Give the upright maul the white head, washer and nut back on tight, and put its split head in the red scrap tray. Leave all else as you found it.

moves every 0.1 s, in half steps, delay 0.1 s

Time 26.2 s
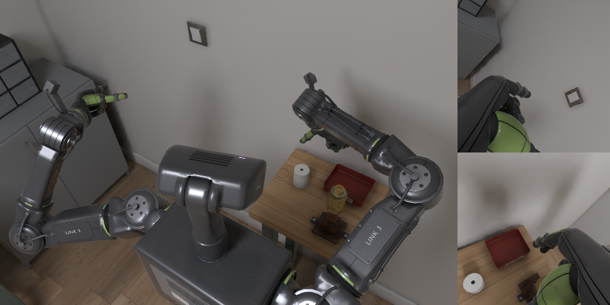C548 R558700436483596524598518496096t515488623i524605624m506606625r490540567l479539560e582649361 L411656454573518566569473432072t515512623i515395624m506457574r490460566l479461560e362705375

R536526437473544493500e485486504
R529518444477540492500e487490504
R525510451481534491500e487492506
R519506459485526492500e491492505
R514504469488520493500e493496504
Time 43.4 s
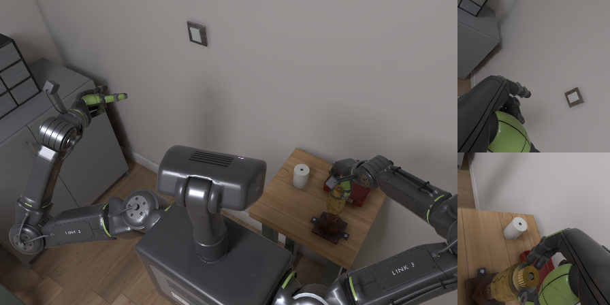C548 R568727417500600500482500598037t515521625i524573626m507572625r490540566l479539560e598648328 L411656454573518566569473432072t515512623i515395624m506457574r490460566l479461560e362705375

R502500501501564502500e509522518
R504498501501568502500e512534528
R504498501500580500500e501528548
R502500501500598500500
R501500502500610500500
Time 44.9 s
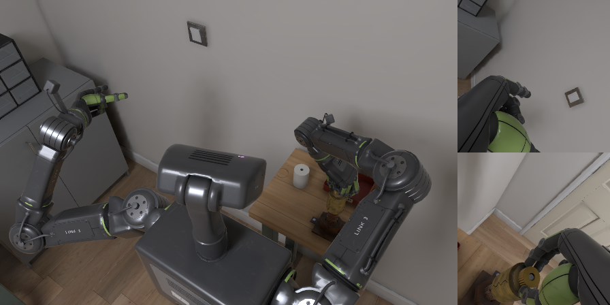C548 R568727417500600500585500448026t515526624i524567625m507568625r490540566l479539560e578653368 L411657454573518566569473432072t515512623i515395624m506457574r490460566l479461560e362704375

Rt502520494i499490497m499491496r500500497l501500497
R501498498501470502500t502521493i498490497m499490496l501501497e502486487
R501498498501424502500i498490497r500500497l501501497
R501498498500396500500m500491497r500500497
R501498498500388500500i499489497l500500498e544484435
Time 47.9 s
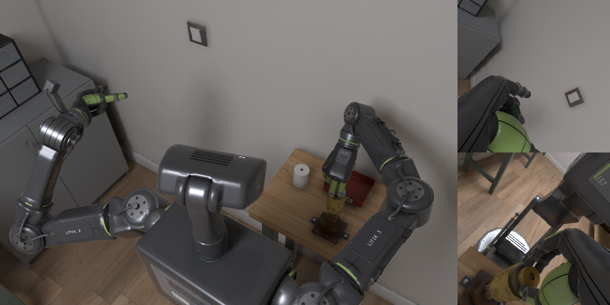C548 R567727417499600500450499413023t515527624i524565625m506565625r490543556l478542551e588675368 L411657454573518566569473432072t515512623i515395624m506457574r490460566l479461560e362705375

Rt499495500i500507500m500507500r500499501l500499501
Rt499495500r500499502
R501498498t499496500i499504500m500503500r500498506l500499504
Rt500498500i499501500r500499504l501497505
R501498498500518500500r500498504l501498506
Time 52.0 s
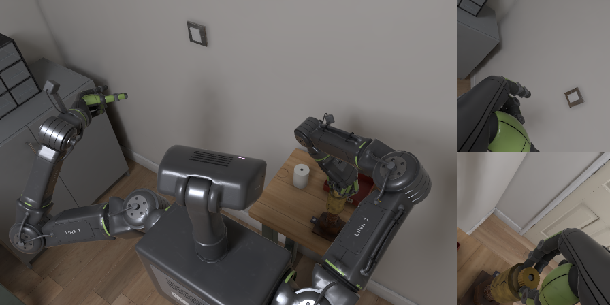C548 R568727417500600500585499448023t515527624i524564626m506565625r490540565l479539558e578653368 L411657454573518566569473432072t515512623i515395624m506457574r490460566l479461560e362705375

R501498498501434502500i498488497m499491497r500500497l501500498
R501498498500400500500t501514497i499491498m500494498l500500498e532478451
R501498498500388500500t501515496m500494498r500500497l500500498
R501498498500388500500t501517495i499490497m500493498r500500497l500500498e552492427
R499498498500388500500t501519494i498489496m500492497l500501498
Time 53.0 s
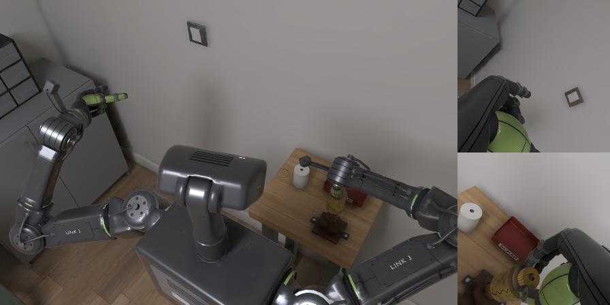C548 R567727417501600499539501592022t515527624i524564626m506564625r490541557l478541552e600655334 L411656454573518566568473432072t515512623i515395624m506457574r490460566l479461560e362705375

R502498499501426502500
R504498499501430502500
R504498499500432500500t501517495i499490497m499493497r499502499e524564489
R504498499502430499500t501515496i499491498m500494498e527588499
R504498499500424500500t500514497i499492498e520594513
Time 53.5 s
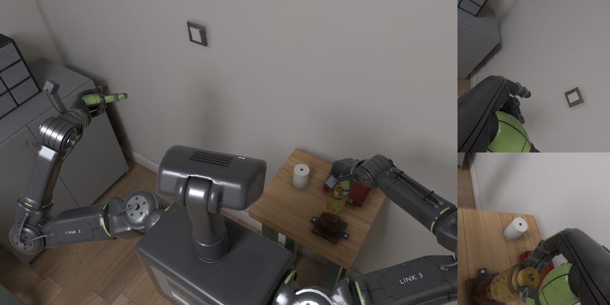C548 R567727417500600499470501595022t515527624i524564626m506564625r490542556l478542551e605664326 L411656454573518566569473432072t515512623i515395624m506457574r490460566l479461560e362705375

R502498499499418498500t500514496e509590533
R501498498499410498500
R501498498500398500500
R500500500500390500500
R500500500502386499500t500515496i498491497
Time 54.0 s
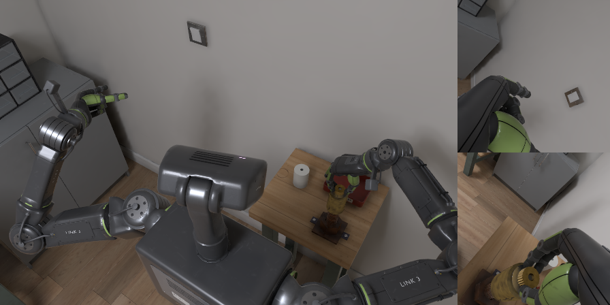C548 R568727417500600499410500543022t515527624i525564626m507564625r490543556l478542551e607684337 L411656454573518566569473432072t515512623i515395624m506457574r490460566l479461560e362705375

R501498498501386498500t501517495i498490497m499493497e454492599
R501498498499386498500t501519495i498489497m499492497
R501500498499386496500t501520494e442472586
R501500498499386496500i498489496m500492497e439438570
R503498497499408498500t500511497i499494498m500496498e448432550
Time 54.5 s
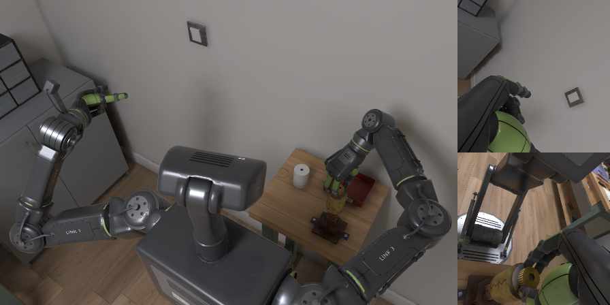C548 R567727417499600500419499441022t515527624i524563626m506564625r490543556l478542551e594683362 L411656454573518566569473432072t515512623i515395624m506457574r490460566l479461560e362705376

R503498497499452498500t500501500i500499500m500499500
Rt500498500i500502500m500502500
Rt500496500i500504500m500504500
Rt500494500i500510500m500508500r500499502l500499501
Rt500494500i499508500m500507500r500498504l500498504
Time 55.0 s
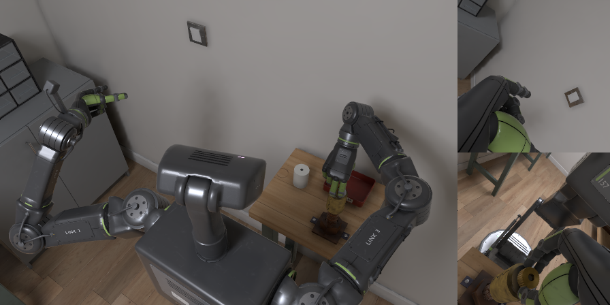C548 R568727417499600500451499413026t516524624i524566626m506566625r490543556l478542551e587675369 L411656454573518566569473432072t515512623i515395624m506457574r490460566l479461560e362705375

Rt500498500i499504500r501497505l501497504
Rm500501500r500499506l501499505
R501498498502522499500
R501498498502566499500r500500502l500500502e530502466
R503500495500600500500r500500502l500500502e546498443
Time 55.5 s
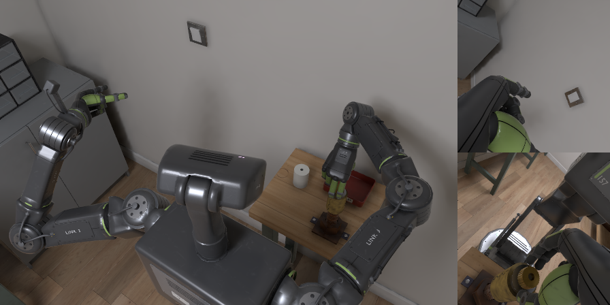C548 R567727417500600500445500416037t516520624i523573626m506572625r490541563l478540556e588675368 L411657454573518566569473432072t515512623i515395624m506457574r490460566l479461560e362705375

R503498495501612502500r500500502
R501496498502614501500r500500502l501500502e555492409
R499496498502614501500r500500502
R499496498501614502500e539480403
R501498498501614502500l500500501
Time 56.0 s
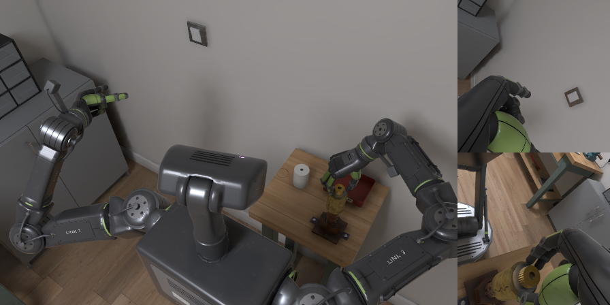C548 R568727417501600500400501503037t516521624i523572626m506572625r490541565l479539559e602673347 L411656454573518566568473432072t515512623i515395624m506457574r490460566l479461560e362705375

R499498498502606501500e514460419
R499498498502592501500
R499496498502582501500
R499498498502572501500e481434476
R499498498501562502500
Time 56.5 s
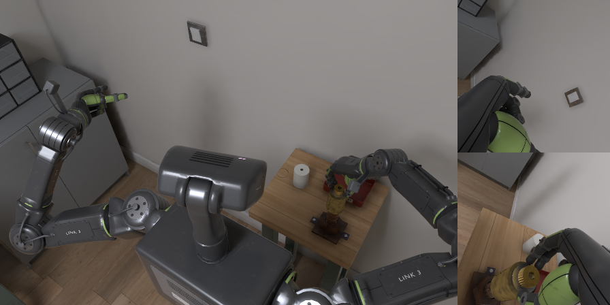C548 R568727417501600500444501583037t516521624i523572626m506572625r490541566l478539560e604662328 L411656454573518566569473432072t515512623i515395624m506457574r490460566l479461560e362705375

R500498500500556500500
R501500498500554500500
R501498498500556500500e474460512
R500498500500560500500e498500513
R502500501501564502500e510524520
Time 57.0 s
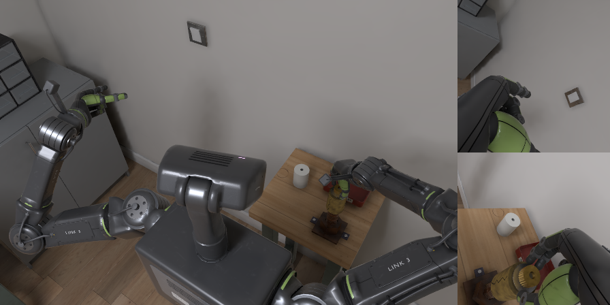C548 R568727417501600500496500600037t516521624i523572626m506572625r490541566l478539560e596645329 L411656454573518566569473432072t515512623i515395624m506457574r490460566l479461560e362705375

R504500501501568502500e512534528
R502498501500582500500e496520551
R500498500500602500500
R501498502500612500500
R501500502500612500500e437478593
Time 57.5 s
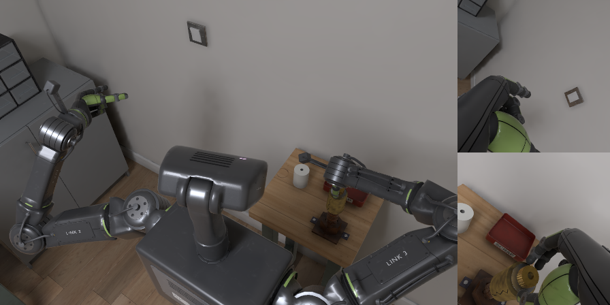C548 R568727417500600500565500576037t516521624i523572626m506572625r490541566l478539560e595649341 L411656454573518566569473432072t515512623i515395624m506457574r490460566l479461560e362705375

R500500500500614500500
R501500498500614500500e440500580
R503502497500614500500
R503500497500610500500t499504500i500495499m500497500
R501500498499574502500t499512500i500493499m500489500
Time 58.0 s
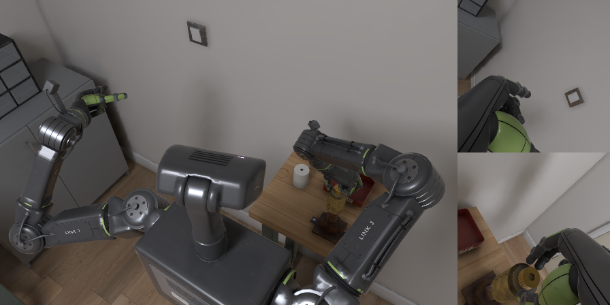C548 R568727417501600500595500469037t515521624i523572626m506572625r490541566l478539560e578650366 L411657454573518566569473432072t515512623i515395624m506457574r490460566l479461560e362705375

Ri500494500
R501498498500504500500t500505500i500496500m500495500
Rt501499499i500496500m500500499
Rt501505499i500499500m500497499
Rt501514497i499496499m500493498r500500498l501500498
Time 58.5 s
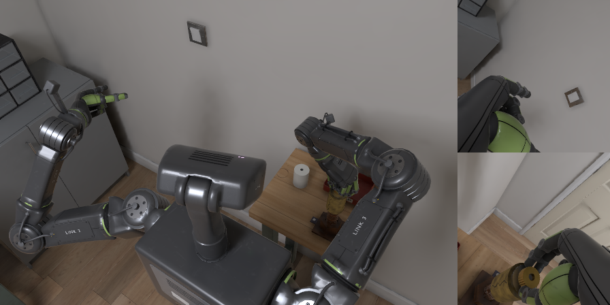C548 R568727417500600500585500448025t515526625i524566626m506566626r490541566l478539560e577651368 L411656454573518566569473432072t515512623i515395624m506457574r490460566l479461560e362704375

Rt501519495i499494498m500491497r500500497
R501498498500498500500t501517495l501500497
R501498498500462500500r500500497e504484484
R501498498500416500500i499493498m500491497r500500497l501500498
R501498498500394500500l500500498
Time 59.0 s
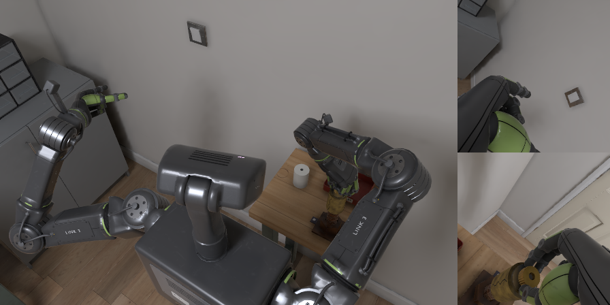C548 R568727417500600499594500467022t516528624i524565625m506565626r490540563l479539557e579649363 L411657454573518566569473432072t515512623i515395624m506457574r490460566l479461560e362705375

R501498498501390502500t500516496r500500497l500500498e547486432
R501498498501388502500t500519495i499492498m500490497l500500498
R501498498500388500500t500521494i499491498m500489496r500501497l500501498e560508414
R501498498500388500500t500522493i499490497r500501497l500501498
R501498498500390500500l500501498e555530409
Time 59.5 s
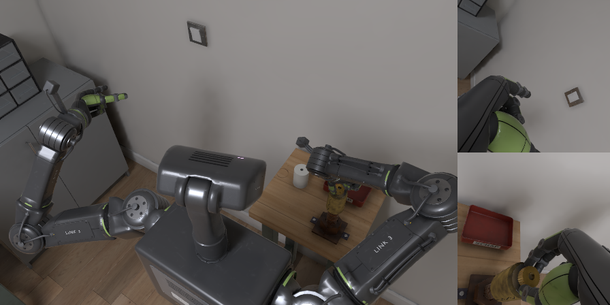C548 R568727417500600499581501558022t516528625i524565625m506565626r490541559l479540554e591648347 L411656454573518566568473432072t515512623i515395624m506457574r490460566l479461560e362705375

R501498498502402499500r500501498
R502498499502416499500
R502498499501424502500i498491497r499501499l500501499
R502498499501428502500
R502498499500430500500t500519494i498492498r499501499e520544484
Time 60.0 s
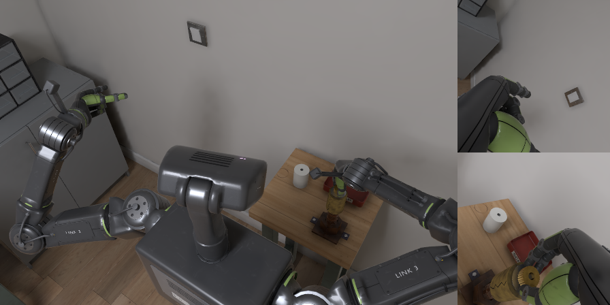C548 R567727417500600500506500600021t515528625i524565625m507565626r490542556l478541551e602656328 L411656454573518566568473432072t515512623i515395624m506457574r490460566l479461560e362705375

R502498499500432500500t500515496i499494499m499491497e526570495
R502498499500428500500i499494498e524588505
R504498499500422500500
R503498497499418498500i499493498
R499498498499408498500
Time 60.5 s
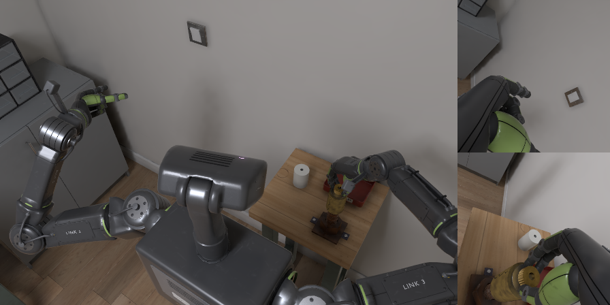C548 R568727417500600499441500581022t515528625i524565625m506565626r489543556l478542551e607674328 L411656454573518566569473432072t515512623i515395624m506457574r490460566l479461560e362705375

R500498500500398500500
R500498500500390500500t499516495
R501498498500388500500t499518495i499492498m500490496e463508594
R501498498500388500500t499520493i498491497m500489495
R501498498501386498500t500521493i498490497
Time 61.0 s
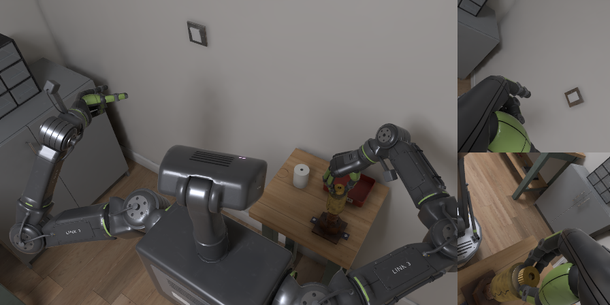C548 R568726417499600500400499498022t515528625i524565625m506565626r489543556l478542551e602681348 L411656454573518566569473432072t515512623i515395624m506457574r490460566l479461560e362705375

R499500496501386498500e443484583
R499498496499388496500t500519494i499492498m500490496e439452570
R501498496499420496500t500509498i500496499m500496499e453448547
R503498497499462498500t500499500i500501500m500501500
R505498494499486498500t500497500i500503500m500503500e490484507
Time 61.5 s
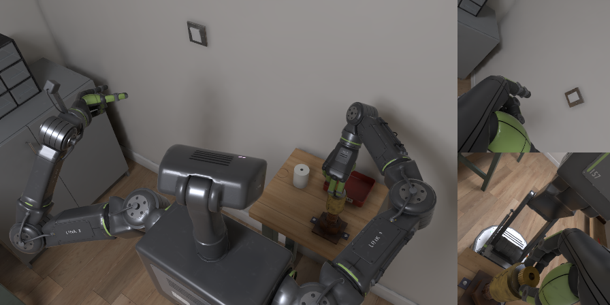C548 R567726417499600500446499416022t515528625i524565625m506564626r489543556l478542551e588675368 L411657454573518566569473432072t515512623i515395624m506457574r490460566l479461560e362705375

Rt499496500i500505500m500505500
Rt499494500i500507500m500508500r500499502l500499501
Rt499495499i500504500r500498506l501498505
Rt500497499m501503499r500500505l500499504
Rr500499503l501498504
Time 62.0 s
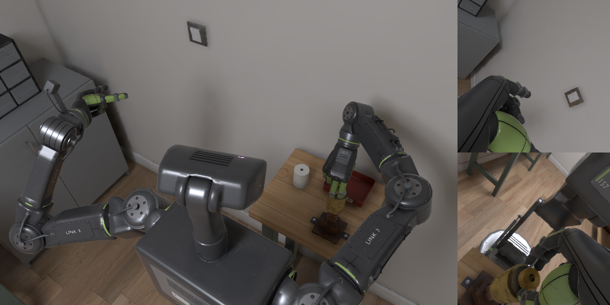C548 R568726417499600500451499413036t515521625i524572625m506572626r490541558l478541552e587673369 L411656454573518566569473432072t515512623i515395624m506457574r490460566l479461560e362705375

Rt500501500r500500502l501498503
Rr500500502l501499503
Rr500500502
Rr500500502
Rr500500502l500500502
Rr500500502
hold
Rr500499501
hold
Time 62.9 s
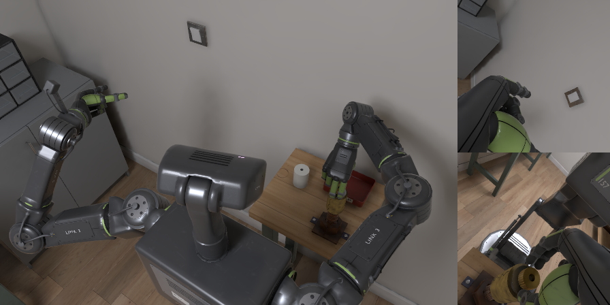C548 R568726417500600500451500413036t515521624i524572625m507573625r490540566l478539560e587673368 L411656454573518566569473432072t515512623i515395624m506457574r490460566l479461560e362705375

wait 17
R501498498502548499500
R501498498502596499500e545502447
R503498497501614502500
R501498498501614502500e553492418
R499498498501614502500
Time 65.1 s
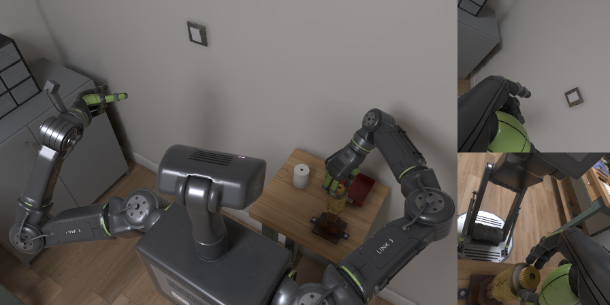C548 R568727417501600500404501473036t515521624i524572625m507573625r490540566l478539560e598673354 L411656454573518566568473432072t515512623i515395624m506457574r490460566l479461560e362705375

R499496498502614501500e542480402
R499498498502614501500
R499496496502612501500e519462409
R499496496502602501500
R499498498502588501500e490440453
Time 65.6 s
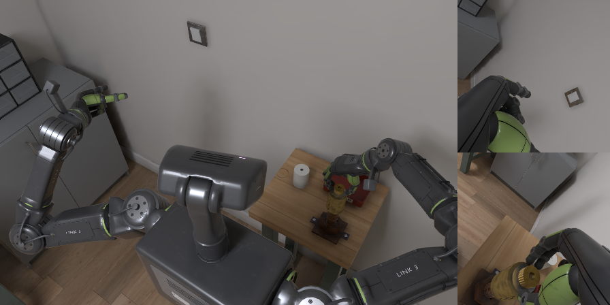C548 R568726417501600500422501563036t515521624i524572625m507573625r490540566l478539560e605667334 L411656454573518566568473432072t515512623i515395624m506457574r490460566l479461560e362705375

R500498500501576502500
R500498500501562502500
R500498500501552502500e461426503
R499500498500548500500e442410517
R501498498500546500500
